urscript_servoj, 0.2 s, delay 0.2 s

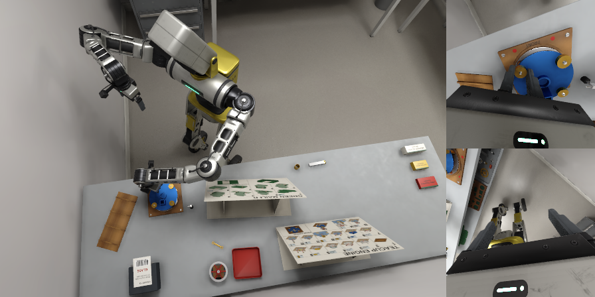R joints 115 58 -81 130 120 -104 76, 290 -200 330, 0 0 -100, -1 -100 0, 110. L joints 83 12 -100 66 88 -76 -110, 518 46 67, -1 0 -100, -25 97 0, 24. Torso joints 454. Base. Camera 556 471 1329, -30 -20 -93, -59 80 2
servoj([2.0002, 1.0196, -1.4209, 2.2665, 2.0867, -1.8067, 1.3322]) # right
rq_move(0) # right
servoj([1.4399, 0.2052, -1.7511, 1.1501, 1.5429, -1.3339, -1.9256]) # left
rq_move(199) # left
set_torso([0.454])
set_base([0.000, 0.000, 0.0000])

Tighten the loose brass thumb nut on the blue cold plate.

servoj([2.0054, 1.0169, -1.4179, 2.2626, 2.0931, -1.8111, 1.3332]) # right
servoj([1.4526, 0.2110, -1.7608, 1.1607, 1.5571, -1.3264, -2.7305]) # left
rq_move(222) # left
set_torso([0.451])
set_base([0.000, 0.000, 0.0001])
